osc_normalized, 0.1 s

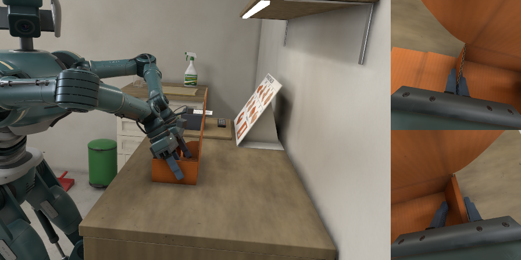R 543 -104 33, 54 -14 -83, -6 -99 12, 40. L 545 98 22, 55 0 -84, 0 -100 0, 3. Base. Camera 640 -1056 449, -6 96 -28, 100 8 5

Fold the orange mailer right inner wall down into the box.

[-0.001, -0.014, 0.009, 0.000, 0.000, 0.000, 0.41, 0.000, 0.000, 0.000, 0.000, 0.000, 0.000, 1.00, 0.000, 0.000, 0.000]
